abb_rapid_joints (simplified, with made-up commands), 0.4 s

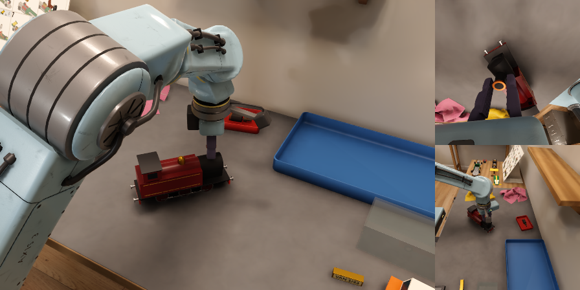R joints 43 31 46 94 -47 76 -131, 558 -100 101, 0 -1 -100, -86 -50 0, 24. Torso joints 357. Base. Camera 56 -373 563, 70 36 -62, 47 -88 2
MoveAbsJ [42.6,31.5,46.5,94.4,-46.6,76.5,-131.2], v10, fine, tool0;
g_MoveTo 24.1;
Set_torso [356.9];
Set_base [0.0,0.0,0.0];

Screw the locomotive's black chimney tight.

MoveAbsJ [42.1,31.5,46.3,94.0,-46.6,76.7,-130.7], v10, fine, tool0;
g_MoveTo 0.0;
Set_base [0.0,0.1,0.0];
